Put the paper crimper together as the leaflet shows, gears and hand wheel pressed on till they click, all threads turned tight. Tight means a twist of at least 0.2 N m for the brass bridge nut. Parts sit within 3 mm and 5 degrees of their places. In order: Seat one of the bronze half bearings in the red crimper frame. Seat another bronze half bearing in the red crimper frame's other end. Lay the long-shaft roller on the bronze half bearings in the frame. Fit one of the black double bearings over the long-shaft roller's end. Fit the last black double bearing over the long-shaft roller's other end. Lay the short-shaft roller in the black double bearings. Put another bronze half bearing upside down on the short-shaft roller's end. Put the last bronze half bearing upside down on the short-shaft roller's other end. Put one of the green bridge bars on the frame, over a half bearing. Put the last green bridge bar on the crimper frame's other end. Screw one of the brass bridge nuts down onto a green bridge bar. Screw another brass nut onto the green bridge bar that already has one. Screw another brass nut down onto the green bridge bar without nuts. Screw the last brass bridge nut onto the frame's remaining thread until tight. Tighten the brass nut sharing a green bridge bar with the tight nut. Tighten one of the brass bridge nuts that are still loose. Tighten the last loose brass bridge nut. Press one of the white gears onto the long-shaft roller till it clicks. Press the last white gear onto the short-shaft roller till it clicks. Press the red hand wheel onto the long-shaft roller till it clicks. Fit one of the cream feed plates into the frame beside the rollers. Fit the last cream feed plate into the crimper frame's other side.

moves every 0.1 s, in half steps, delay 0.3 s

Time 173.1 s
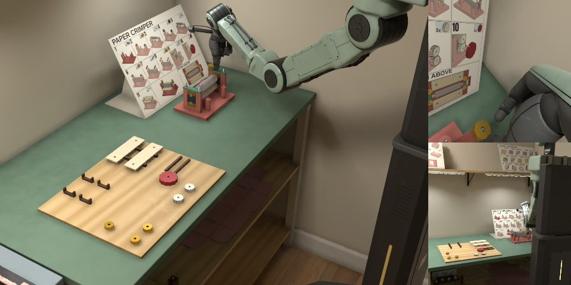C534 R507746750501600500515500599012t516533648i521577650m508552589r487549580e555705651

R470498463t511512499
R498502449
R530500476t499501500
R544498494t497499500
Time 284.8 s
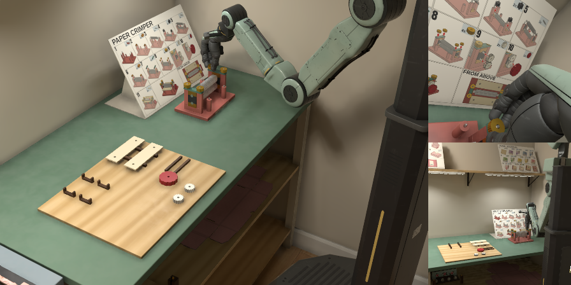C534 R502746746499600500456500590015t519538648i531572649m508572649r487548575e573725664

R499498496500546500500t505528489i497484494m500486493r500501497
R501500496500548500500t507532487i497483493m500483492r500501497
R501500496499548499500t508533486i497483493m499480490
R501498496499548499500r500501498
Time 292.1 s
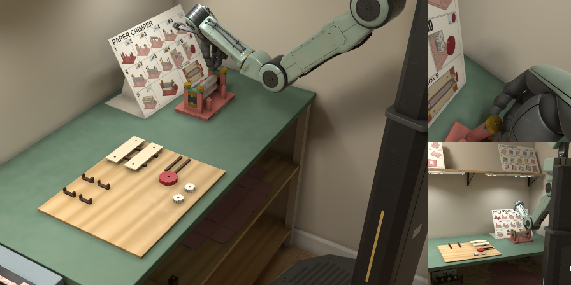C534 R503747745500600500550500587007t510543645i532579650m506559644r487552567e556715666

R494498508500498503500t506494503i499500500m502526506r500497508
Rt505497501i499497500m503510502r500499506
Rt503499501i499498500m502502501r500500505
R503486497501492499500i500497500m501495500
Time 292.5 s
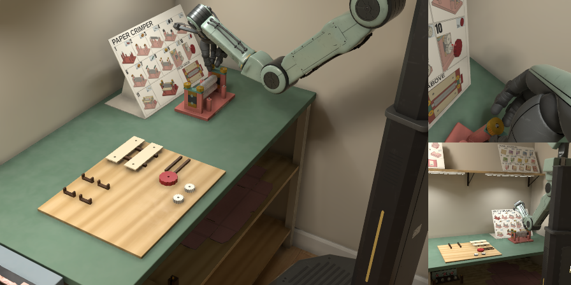C534 R502746746500600500547500589030t516534648i531584650m506583650r487549575e556715666

R504464499501482499500i500498500m500494500
R506462497500468500500t501501500m500498499
R510476496499454501500t501500500m500497500
R513486493500446500500m500498500
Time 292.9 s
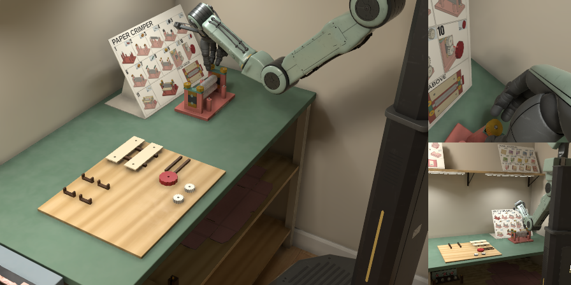C534 R502744746500600500542500591030t519533649i531581650m508584650r487549580e557715666

R516488493500442500500
R514490492500440500500
R516494493500440500500
R516498493499440501500
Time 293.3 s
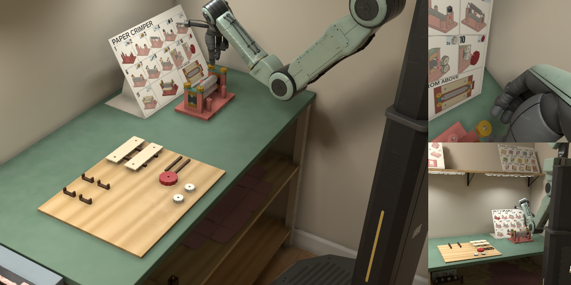C534 R504739744500600500508500600028t520533649i531580650m508580650r487549580e563720664

R514500495499440501500
R513500493499442501500
R514500492499442501500
R516502493500440500500
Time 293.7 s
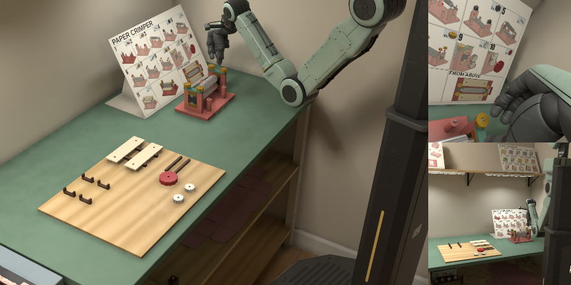C534 R508737743500600500457500590028t520533649i531580650m508580650r487549580e574726664

R514506495500440500500
R514512495499444501500
R513516496497450500500
R510518496497460500500
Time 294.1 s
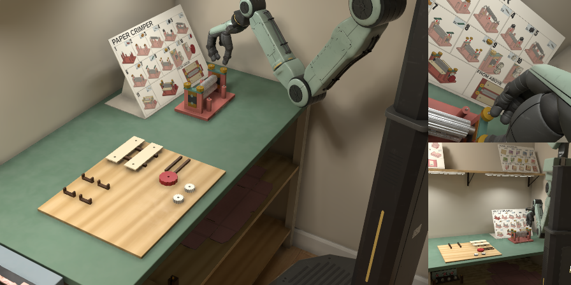C534 R511738741500600501421500561028t520533649i531580650m508580650r487549580e580727667

R507516496499472501500
R503512497499484501500
R501506499
hold
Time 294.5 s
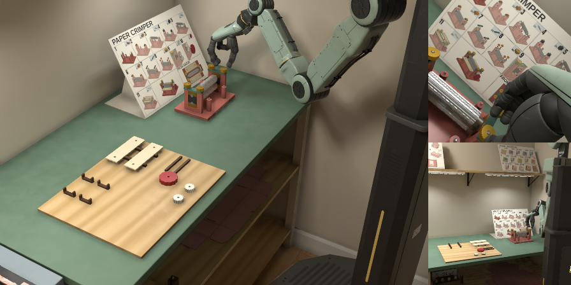C534 R513741740500600501407500536028t520533649i531580650m508580650r487549580e582726670

hold
R503506500
R504512499
R503516497
R500516500
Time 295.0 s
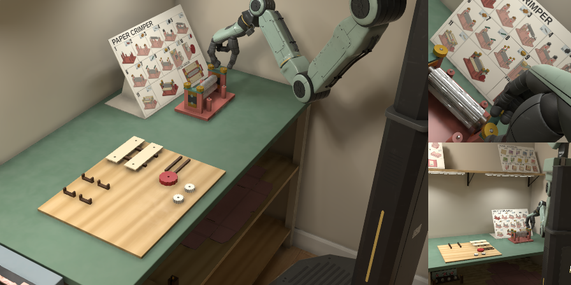C534 R513742740499600500405499532028t520533649i531580650m508580650r487549580e583726670

R500510500
R500504500
R500502500
Rt500502500i500498500m500498500
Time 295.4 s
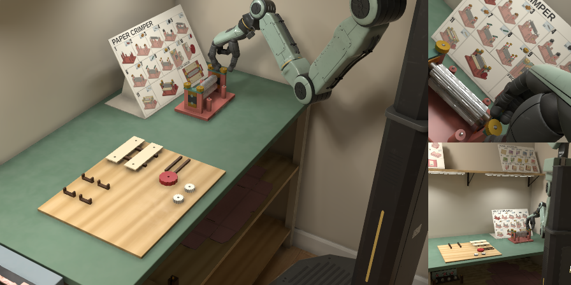C534 R514745740499600500405499532028t520533649i531580650m508580650r487549580e584727669

Rt500505500i500494500m500495500
R500502500t500505500m500495500
Rt500505500i500494500m500494500
Rt500500499i500499500m500495500
Rt500502499i500498499m500499499
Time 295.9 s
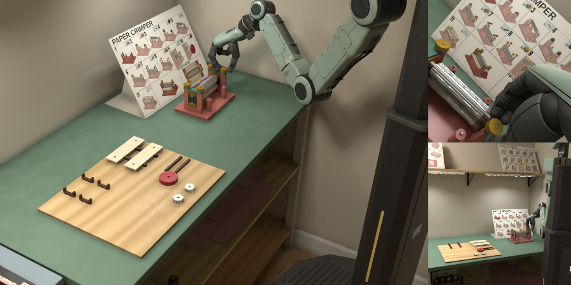C534 R514746740499600500405499532024t520535649i531578650m508578650r487549580e584727669

Rt501516495i498491497m500494497r500500498
Rt503530490i497484495m499488494r500500496
R501500499500504500500t503530490
R501500499500522500500t503528490i498485495m499488495r500500496
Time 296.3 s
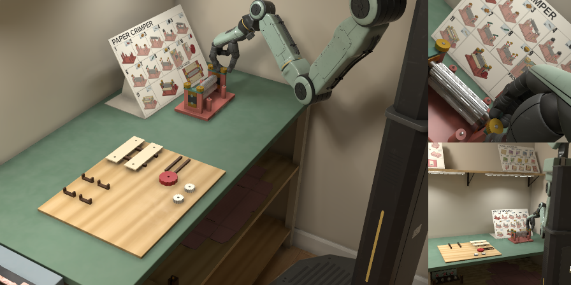C534 R514746740499600500405500532018t520537648i531574650m508573650r487549580e584727669

R501500499501542499500r500500497
R500500497501550499500t504529489i497483494m500487494r500500497
R501500496500552500500t505531488m500486493r500500497
R501500496500552500500t507534486i496481493m499483492r500501497
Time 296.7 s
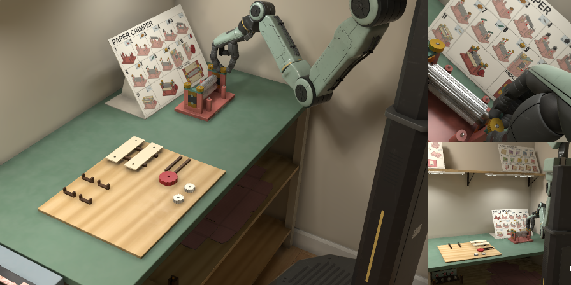C534 R514746740500600500412500547015t518539648i532574650m508573649r487549575e584729666

R501500496499552499500t509537484i496480492m498481491r500501497
R501500496500552497500r500501497
R500500497501552499500r500501497
R500498497500552500500t510535484i495479491
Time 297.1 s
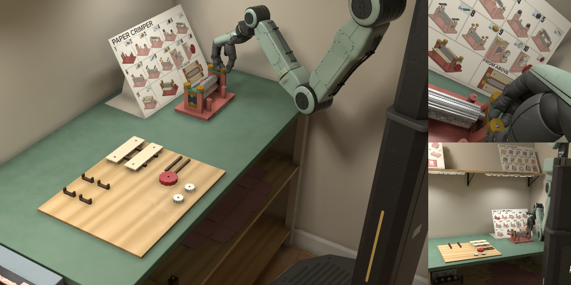C534 R514746739499600500437500578014t516540648i532573650m507574650r487550571e583731660

R499498499499552499500
R499500499500552497500i495477491r500501499
R497498497500552497500t510532486i496478492m501485493
R497498497499550499500t509525490i497482493m502489495
